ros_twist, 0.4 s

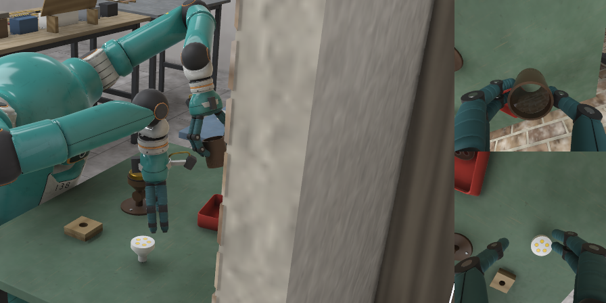R 480 -215 950, 9 4 -100, 41 -91 0, 69, tips 0 -44 146, 12 43 147, -12 43 147. L 480 129 975, 31 -8 -95, 60 79 12, 49, tips 0 35 145, 12 -31 146, -12 -32 146. Camera 920 -1236 1563, -26 88 -38, 95 31 7

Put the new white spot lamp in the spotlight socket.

right_twist: {linear: {x: -0.039, y: -0.075, z: -0.038}, angular: {x: -0.08, y: 0.18, z: -0.02}}
right_gripper: {position: 0.070}
right_thumb: {thumb_x: 0.000, thumb_y: 0.000, thumb_z: 0.000}
right_index: {index_x: 0.000, index_y: 0.000, index_z: 0.000}
right_middle: {middle_x: 0.000, middle_y: 0.000, middle_z: 0.000}
left_twist: {linear: {x: 0.000, y: 0.000, z: 0.000}, angular: {x: 0.00, y: 0.00, z: 0.00}}
left_gripper: {position: 0.034}
left_thumb: {thumb_x: 0.000, thumb_y: 0.000, thumb_z: 0.000}
left_index: {index_x: 0.000, index_y: 0.000, index_z: 0.000}
left_middle: {middle_x: 0.000, middle_y: 0.000, middle_z: 0.000}
